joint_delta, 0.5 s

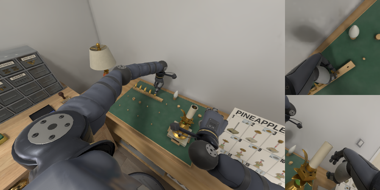R joints 54 22 -82 130 -21 -105 77, 489 -18 211, 64 -1 -76, 76 -1 64, 30, tips 15 24 125, 24 69 125, 6 69 125, -10 40 67, -21 39 60. L joints 79 31 -92 43 84 -76 16, 636 333 57, -56 5 -83, -83 -8 56, 0, tips 15 -37 125, 16 -54 126, 7 -43 73, -10 -40 65, -22 -39 59. Torso joints 660. Base. Camera 113 51 613, 55 44 -71, 63 -78 0

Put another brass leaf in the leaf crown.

Rt500500500i500500500m500500500r500500500l500500500 L507501503502500492499500t500495499i500501500m500500499r500500499l500500499
